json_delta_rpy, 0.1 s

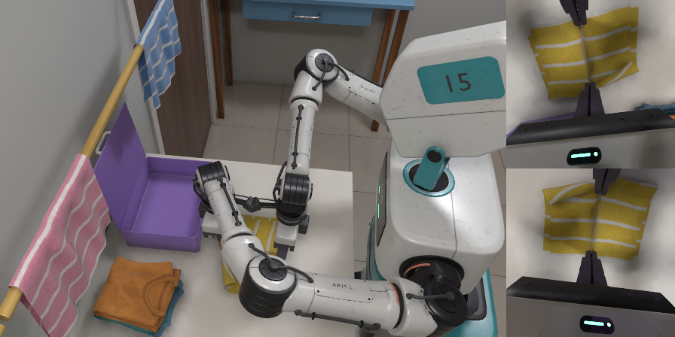R 349 42 30, 7 0 -100, 1 -100 0, 2. L 495 44 29, -7 0 -100, -1 100 0, 2. Base. Camera 291 681 1054, 14 -66 -74, -98 -20 0

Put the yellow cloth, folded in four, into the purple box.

{"right": {"position": {"x": 0.8, "y": 0.1, "z": -3.4}}, "left": {"position": {"x": 0.4, "y": 0.2, "z": -3.5}}}
